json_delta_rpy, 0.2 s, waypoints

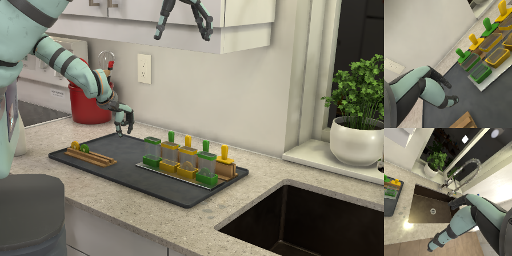R 405 14 463, 0 0 -100, 100 0 0, 81, tips 13 -10 103, 18 89 104, 3 90 105. L 344 492 110, 5 3 -100, -78 -63 -6, 12, tips 12 -22 104, 13 -57 105, 5 -37 62. Base. Camera 174 -921 563, 25 92 -29, 97 -26 2

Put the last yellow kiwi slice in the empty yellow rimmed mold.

{"right": {"position": {"x": 0.2, "y": 0.1, "z": 0.3}}, "left": {"position": {"x": -39.7, "y": 32.7, "z": -11.8}, "rotation": {"roll": 0.0, "pitch": 0.3, "yaw": 0.2}, "thumb": {"thumb_x": -0.1, "thumb_y": -0.1, "thumb_z": 0.0}, "index": {"index_x": -0.2, "index_y": -0.2, "index_z": 0.0}, "middle": {"middle_x": -0.1, "middle_y": 0.0, "middle_z": -0.6}}, "base": {"forward": -0.1, "left": 0.1, "turn_left": 0.0}}
